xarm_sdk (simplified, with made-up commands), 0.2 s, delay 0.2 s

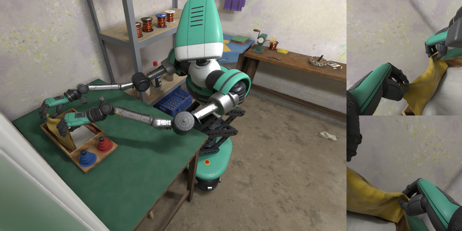R 899 -238 890, 64 9 -76, 75 11 65, 0, tips 16 42 122, 21 57 125, 4 58 125, -13 53 122, -28 55 110. L 831 -72 912, 61 -17 -77, -74 21 -64, 0, tips 16 -43 122, 22 -56 125, 4 -56 124, -13 -52 121, -27 -54 109. Base. Camera 713 631 1488, -40 -62 -68, -84 55 -1
right.set_servo_cartesian([899.2, -238.1, 890.0, 139.4, 0.1, 98.5])
right.set_gripper_position(2)
right.move_thumb(15.7, 42.3, 122.1)
right.move_index(21.1, 57.2, 124.6)
right.move_middle(3.9, 58.0, 125.1)
right.move_ring(-12.5, 53.3, 121.7)
right.move_little(-28.1, 55.3, 109.6)
left.set_servo_cartesian([830.7, -72.3, 911.9, -140.6, 0.4, -105.7])
left.set_gripper_position(0)
left.move_thumb(16.4, -42.6, 121.8)
left.move_index(21.6, -56.3, 125.0)
left.move_middle(3.7, -55.5, 123.9)
left.move_ring(-12.8, -52.4, 121.4)
left.move_little(-27.2, -54.0, 109.5)
base.move(0.0, 0.0, 0.0)

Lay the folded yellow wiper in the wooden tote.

right.set_servo_cartesian([883.0, -244.3, 870.5, 145.0, 0.4, 98.5])
right.set_gripper_position(0)
right.move_thumb(16.9, 52.3, 118.2)
right.move_index(20.5, 49.4, 121.7)
right.move_middle(4.2, 55.2, 123.5)
right.move_ring(-12.5, 54.1, 121.7)
right.move_little(-28.0, 55.3, 109.6)
left.set_servo_cartesian([810.8, -79.8, 893.9, -145.4, 0.4, -105.7])
left.set_gripper_position(2)
left.move_thumb(16.6, -51.7, 118.1)
left.move_index(20.8, -48.3, 121.9)
left.move_middle(3.9, -54.1, 123.2)
left.move_ring(-12.8, -53.1, 121.2)
